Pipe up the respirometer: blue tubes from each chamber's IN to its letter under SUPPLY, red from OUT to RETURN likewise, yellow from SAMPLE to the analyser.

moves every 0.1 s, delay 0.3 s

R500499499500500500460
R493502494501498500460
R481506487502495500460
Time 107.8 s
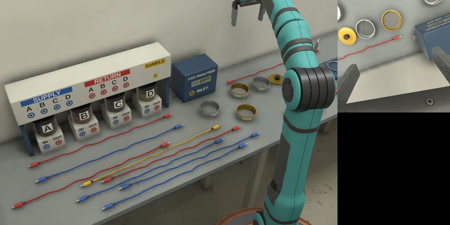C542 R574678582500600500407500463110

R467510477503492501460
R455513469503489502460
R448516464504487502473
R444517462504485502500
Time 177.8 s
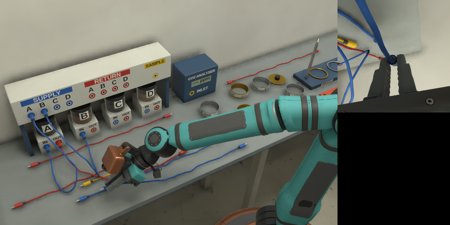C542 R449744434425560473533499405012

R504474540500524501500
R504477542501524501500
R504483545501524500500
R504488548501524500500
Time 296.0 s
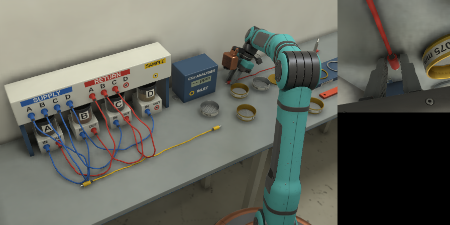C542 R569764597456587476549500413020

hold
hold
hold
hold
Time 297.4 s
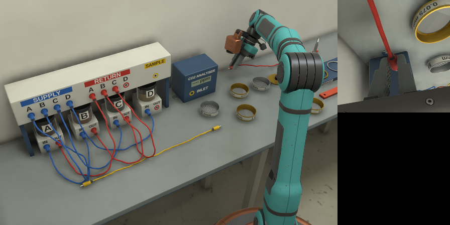C542 R570741598453585476546500411012

R496426502497511509500
R496426502497511509500
R495425503498511509500
R496425503498511509500
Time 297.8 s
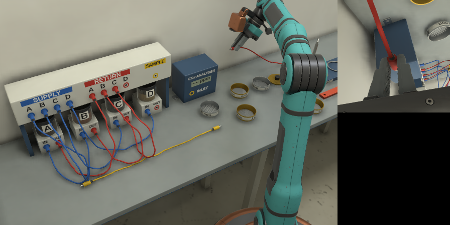C542 R569716599443580479535500406012

R496425502499511510500
R496426502499511510500
R496426502499511510500
R496426502499512509500
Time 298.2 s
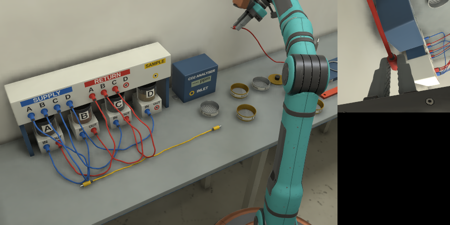C542 R568691600434573485523500403012

R496425502499512510500
R496425502500511510500
R496425502500511510500
R496426502501511510500
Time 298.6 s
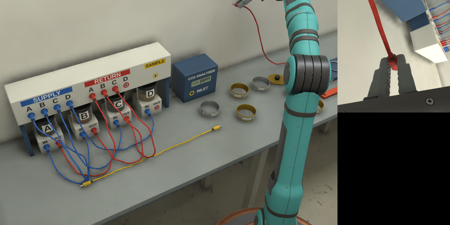C542 R567667602425565493510500400012

R495425501501512510500
R495425498502512510500
R493429488502513509500
R490435476502514509500
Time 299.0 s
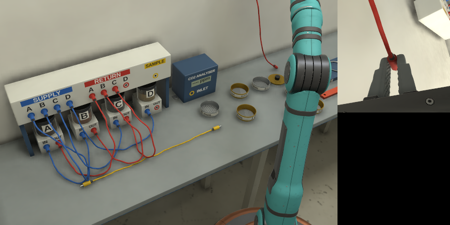C542 R566642603418557503497500400012

R487445460502514508500
R485456448502514506500
R483469440502514505500
R483477437502513504500
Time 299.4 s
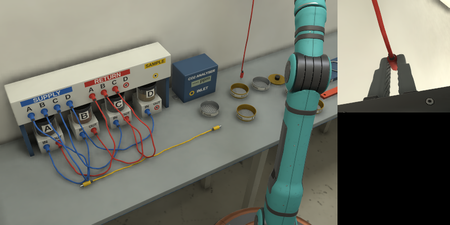C542 R564618600414548516482500402012

R483481435501513503500
R483483435501513502500
R483486434501513501500
R483491433501513500500
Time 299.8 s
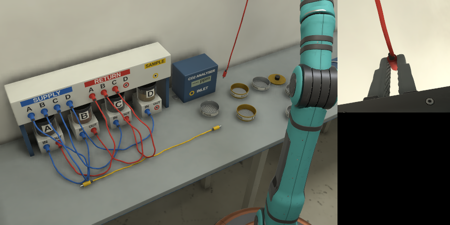C542 R559606582414542530467500406012

R483501433499513498500
R483511435497513496500
R484525440495513493500
R486538445493513491500
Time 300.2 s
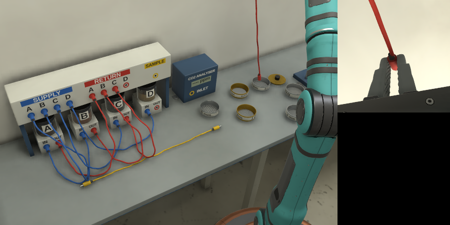C542 R553601560419540544453500412012

R488550453491512488500
R490558460490511487500
R491563467488509486500
R492566470487509486500
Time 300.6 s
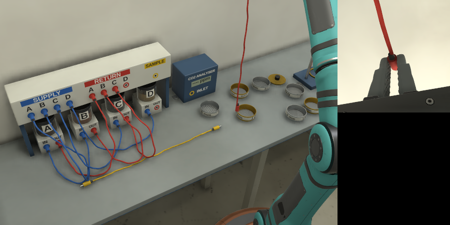C542 R548609539429547553440500420012

R492567471486508487500
R491567471486508487500
R487566473487508488500
R482565475488508489500
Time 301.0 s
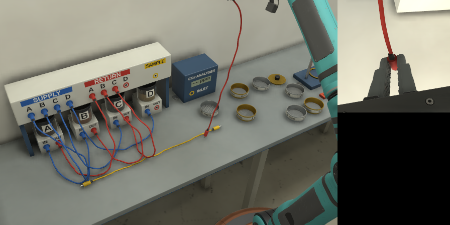C542 R544630527445563554430500428012

R475562478489508491500
R468559481490507493500
R460554485492506495500
R453550488493505496500
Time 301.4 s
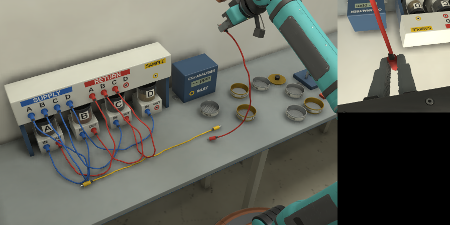C542 R540653518460578548423501436012

R446544492495504497500
R442540495497503499500
R439536497499503500500
R439534497500503500500
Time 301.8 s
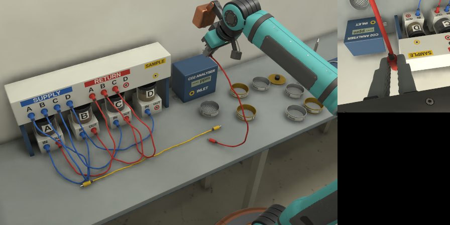C542 R528672512470585543419501442012

R438532498500503501500
R438532498500503501500
R438533498
R438533498500502500500
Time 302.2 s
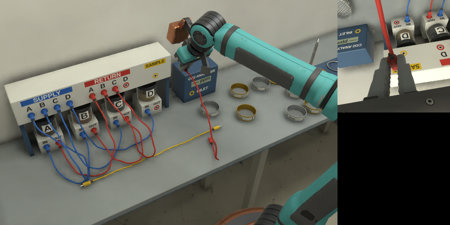C542 R507685511473587542416501446012

R439533499500502500500
R442533502500503500500
R451530506
R461527511
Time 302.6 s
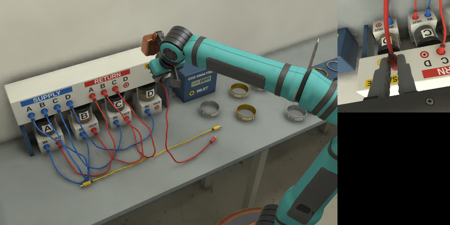C542 R486697511475587543414501448012

R473524516500501501500
R480522520
R486517519
R490511516
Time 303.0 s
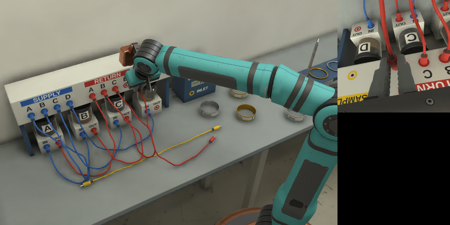C542 R468708512476587544413501451012

R495506510
hold
hold
hold
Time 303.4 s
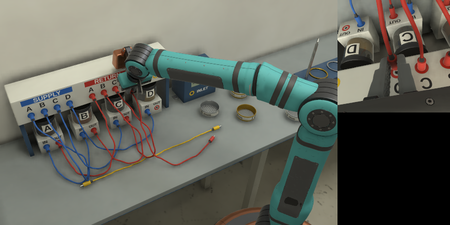C542 R462715519476587544413500451012

hold
hold
R502498500
R503498500
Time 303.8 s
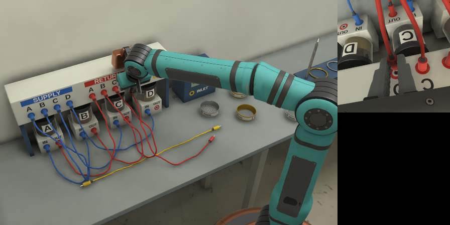C542 R461716520476587544413500451012

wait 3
R501499502
R500499505
R498499508
R497499508
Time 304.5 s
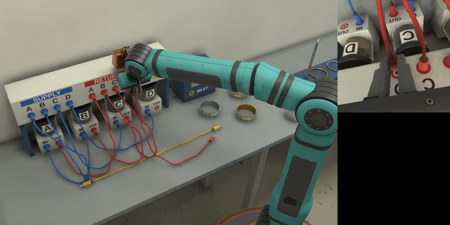C542 R461715520476587544413500451012

R496499509
R497498508
R498498507
hold
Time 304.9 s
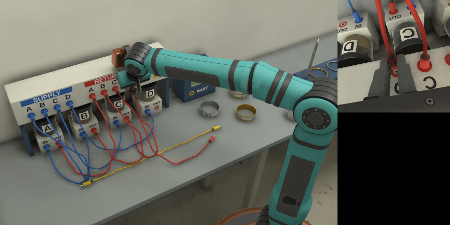C542 R461716522476587544413500451012

hold
R500499502501500501500
hold
hold
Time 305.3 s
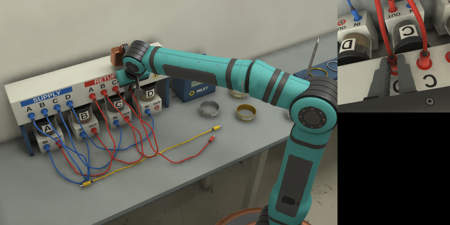C542 R460715524476587543413500451012

R499499506
R498499510
R496500513502500501500
R496500515503501502500
hold
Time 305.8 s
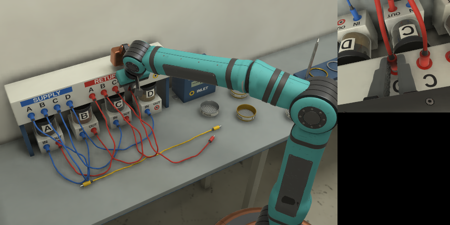C542 R460715524476587543413500451012

hold
hold
hold
R500499505
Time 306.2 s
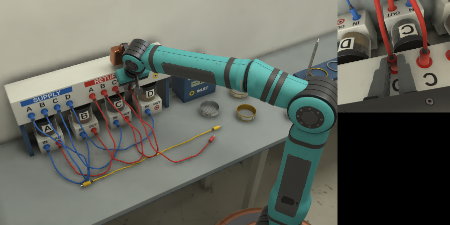C542 R459715525476588542413500451012

R501499500502500500500
R502499498
R504499497
R504499497501501500500
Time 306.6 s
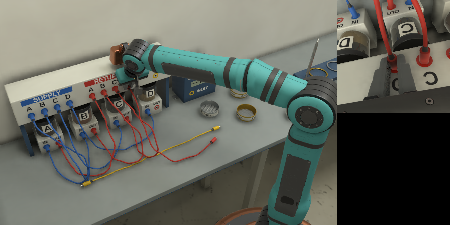C542 R459715525475587542413499451012

hold
hold
hold
R503498498499501499510
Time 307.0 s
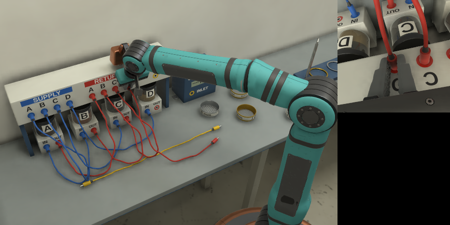C542 R459716525475586544413500450012

R503498499499501499509
R503498498
R502498497
R507494489500500500500
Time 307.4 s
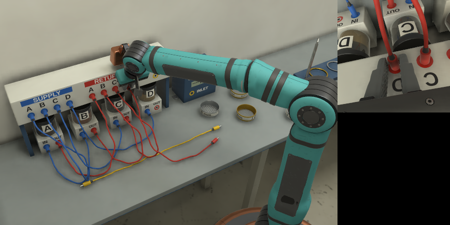C542 R459716525475586544413500451022

R513488479
R519482470
R523482466500502500500
R529489467500506500500
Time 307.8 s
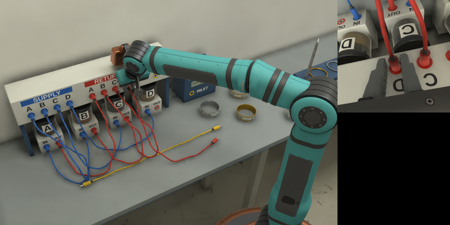C542 R460715523476587543413500451021

R535499472500512500500
R541510479500517500500
R544519484500520500500
R545524488500522500500
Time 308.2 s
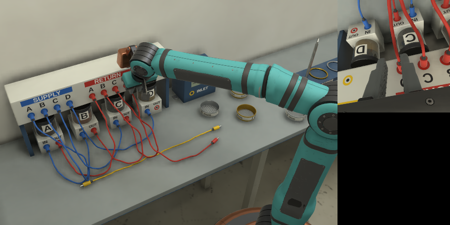C542 R468710512477587545411500455021

R546525489500523500500
R545525489500524500500
R546525489500524500500
R546525489500523499500
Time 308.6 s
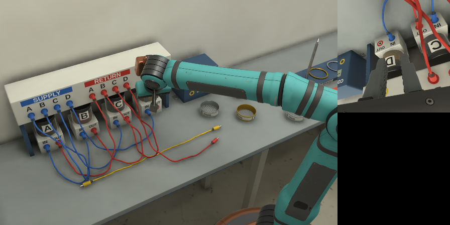C542 R483717507488586549403499477021

R546525489499523499500
R545525489499523499500
R545526489500524500500
R545526488500524500500
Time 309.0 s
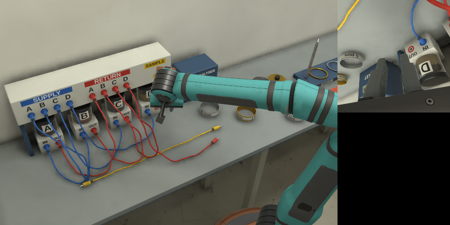C542 R498726504502586550400499504021

R545525488500523500500
R545525488500523499500
R545525488500523499500
R544525488500523499500
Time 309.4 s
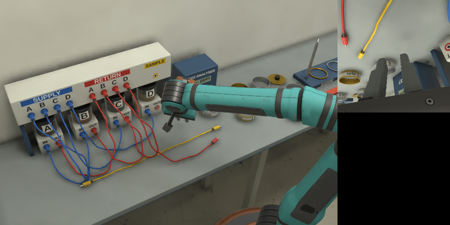C542 R513735501515587548405499532021

R542523489500522500500
R535519490500518500500
R527515492499514500500
R516509495499508499500
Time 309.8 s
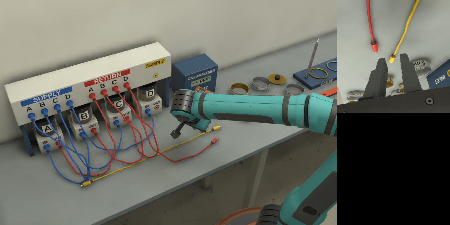C542 R528744497528587542417499556021

hold
hold
hold
hold
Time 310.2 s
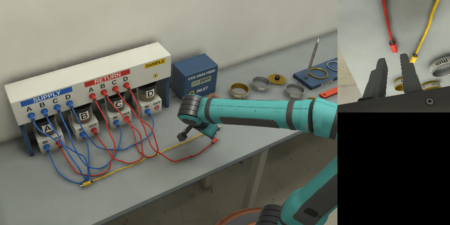C542 R537749495534587537427500568021

hold
hold
R499499499
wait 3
R504504502505500496500
R507509506510500492500
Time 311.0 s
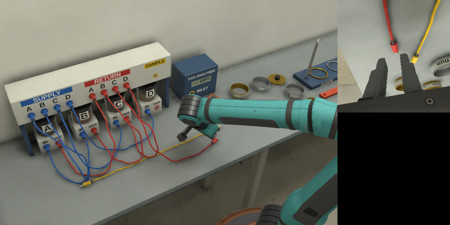C542 R537749495534587536427500568021

R509515509515500487500
R510517510516500485500
R510517510516499485500
R509517509514499487500
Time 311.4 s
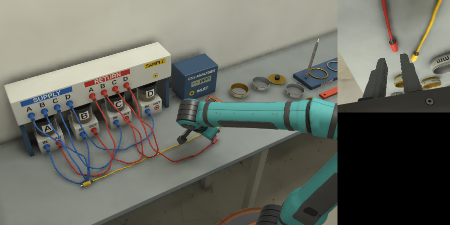C542 R538751496539582542427500568021

R508517507511499490500
R507516506508500493500
R506515504
R505513503
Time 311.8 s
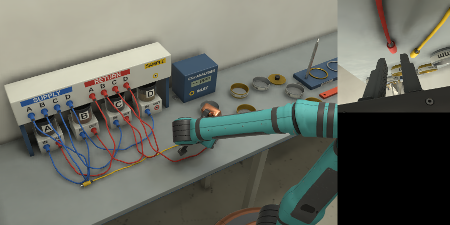C542 R541757500551566556426500568021

hold
R502504501
hold
R500499500500500500479
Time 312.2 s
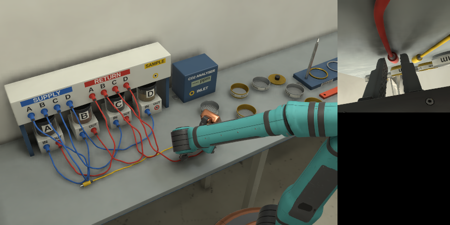C542 R543762501554560559426499568021

hold
hold
hold
R501499499
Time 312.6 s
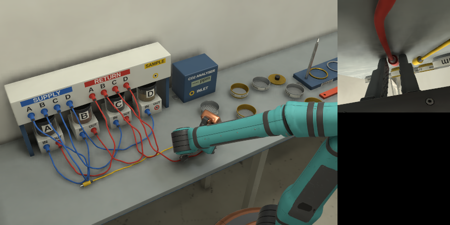C542 R543763502554560559426500568012

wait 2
R499486500500499500500
R496473502500496500500
R489463506501490500500
R482462510501484500500
R475468514501480500500
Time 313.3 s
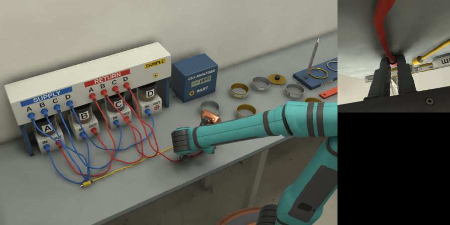C542 R543762502554560559426500568011

R471477515500477500500
R469484516500476500500
R469489517500475500500
R468493517501475501500
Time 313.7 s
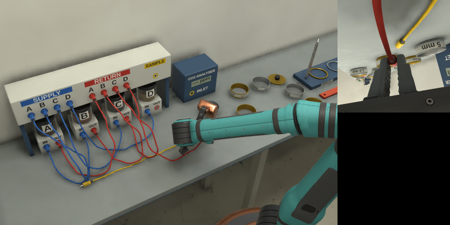C542 R538750505544560566417500556012

R468495517501475501500
R467497517500476501500
R467498517500476501500
R466500518500475500500
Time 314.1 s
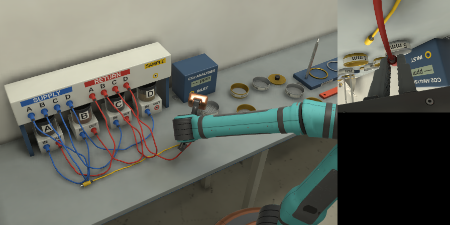C542 R527746510524560576405500530012

R466500517500475501500
R467501517500475501500
R467502517500476501500
R467505517501476501500
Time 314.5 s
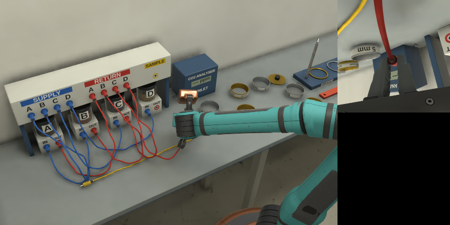C542 R515745516502560580400500503012

R468507517501476501500
R470511518500479500500
R473514520500482500500
R477518522500488500500
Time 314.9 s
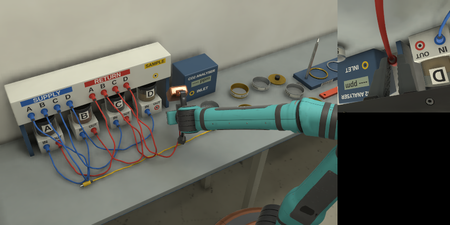C542 R504746522480560577403500475012

R481519522500492501500
R486516519
R490512516
R495506510
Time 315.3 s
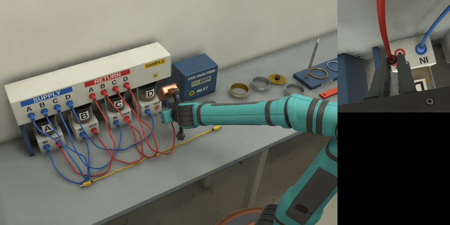C542 R494751529464560571411500454012

hold
hold
R501499499
hold
